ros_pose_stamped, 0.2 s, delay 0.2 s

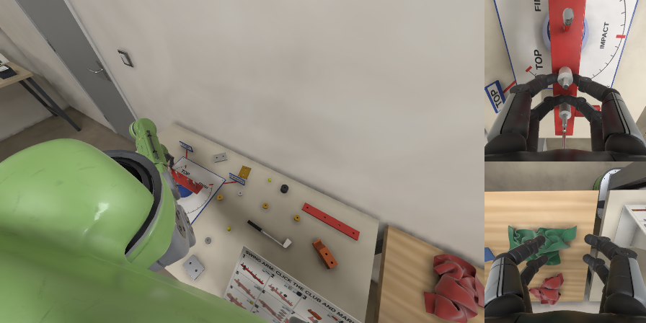R 111 -548 243, 0 0 -100, 0 100 0, 60, tips 18 -38 146, 18 38 146, -18 38 146, -18 -38 146. L 347 641 139, -1 -1 -100, -100 2 1, 15, tips 18 15 146, 18 -16 146, -18 -6 142, -18 6 142. Base. Camera 96 39 870, 52 31 -79, 51 -86 0
right_pose: {position: {x: 0.1114, y: -0.5485, z: 0.2431}, orientation: {x: 0.000, y: -1.000, z: 0.000, w: 0.001}}
right_gripper: {position: 0.0596}
right_thumb: {thumb_x: 0.0184, thumb_y: -0.0378, thumb_z: 0.1464}
right_index: {index_x: 0.0184, index_y: 0.0377, index_z: 0.1462}
right_middle: {middle_x: -0.0184, middle_y: 0.0377, middle_z: 0.1462}
right_ring: {ring_x: -0.0184, ring_y: -0.0379, ring_z: 0.1465}
left_pose: {position: {x: 0.3471, y: 0.6413, z: 0.1394}, orientation: {x: 0.700, y: -0.714, z: -0.001, w: 0.004}}
left_gripper: {position: 0.0152}
left_thumb: {thumb_x: 0.0182, thumb_y: 0.0149, thumb_z: 0.1462}
left_index: {index_x: 0.0184, index_y: -0.0163, index_z: 0.1460}
left_middle: {middle_x: -0.0184, middle_y: -0.0056, middle_z: 0.1419}
left_ring: {ring_x: -0.0184, ring_y: 0.0057, ring_z: 0.1419}
base: {forward: 0.0000, left: 0.0000, turn_left: 0.000}

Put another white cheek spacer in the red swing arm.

right_pose: {position: {x: 0.1114, y: -0.5485, z: 0.2430}, orientation: {x: 0.000, y: -1.000, z: 0.000, w: 0.001}}
right_gripper: {position: 0.0599}
right_thumb: {thumb_x: 0.0184, thumb_y: -0.0376, thumb_z: 0.1464}
right_index: {index_x: 0.0184, index_y: 0.0381, index_z: 0.1462}
right_middle: {middle_x: -0.0184, middle_y: 0.0381, middle_z: 0.1462}
right_ring: {ring_x: -0.0184, ring_y: -0.0381, ring_z: 0.1462}
left_pose: {position: {x: 0.3473, y: 0.6408, z: 0.1410}, orientation: {x: 0.700, y: -0.714, z: -0.001, w: 0.004}}
left_gripper: {position: 0.0207}
left_thumb: {thumb_x: 0.0182, thumb_y: 0.0183, thumb_z: 0.1463}
left_index: {index_x: 0.0184, index_y: -0.0194, index_z: 0.1464}
left_middle: {middle_x: -0.0184, middle_y: -0.0088, middle_z: 0.1426}
left_ring: {ring_x: -0.0184, ring_y: 0.0091, ring_z: 0.1426}
